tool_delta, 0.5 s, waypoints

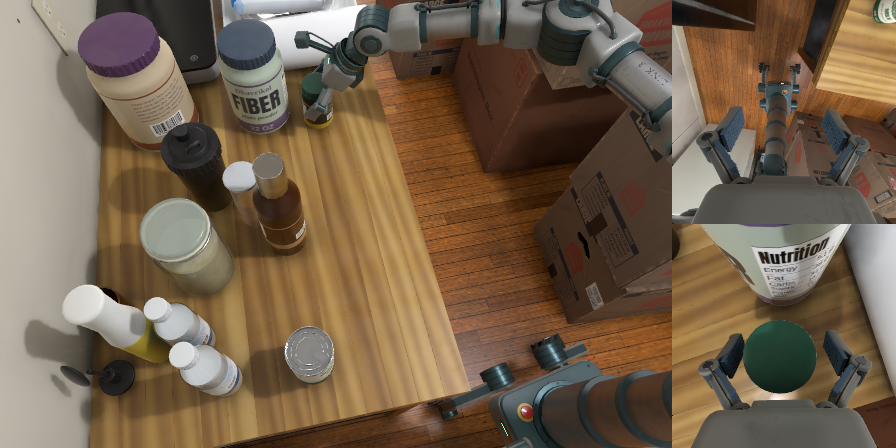R -60 753 669, -55 83 5, 10 1 99, 96. L 188 527 -62, 0 100 0, -36 0 93, 96. Base. Camera 1750, -1 90 44, 100 1 0

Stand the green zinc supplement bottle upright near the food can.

R500499500500500500444 L500500500 B500500500
